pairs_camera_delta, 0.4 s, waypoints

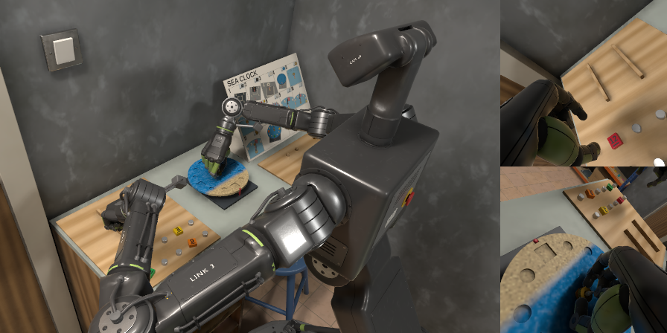R -104 26 1312, -10 78 61, -40 53 -74, 6, tips 18 32 106, 18 63 108, 6 43 70, -10 41 62, -21 40 56. L -292 161 975, -9 78 62, 73 47 -49, 21, tips 15 -22 125, 15 -71 126, 7 -44 74, -10 -40 66, -22 -39 59. Base. Camera 864, 9 -79 -61

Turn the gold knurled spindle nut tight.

R: position x=+0 y=-1 z=+1 rotation rx=-5.2 ry=+38.0 rz=+29.5 grip=-6 thumb thumb_x=+0 thumb_y=+3 thumb_z=-1 index index_x=+1 index_y=-6 index_z=-3 middle middle_x=+0 middle_y=+0 middle_z=-5 ring ring_x=+0 ring_y=+0 ring_z=-4 little little_x=+0 little_y=+0 little_z=-3 | L: position x=+0 y=+0 z=+0 rotation rx=-0.1 ry=+0.0 rz=+0.0 grip=-1 thumb thumb_x=+0 thumb_y=+0 thumb_z=+0 index index_x=+1 index_y=+0 index_z=+0 ring ring_x=+0 ring_y=+0 ring_z=+0 little little_x=+0 little_y=+0 little_z=+0 | base forward=+0 left=+0 turn_left=+0.0
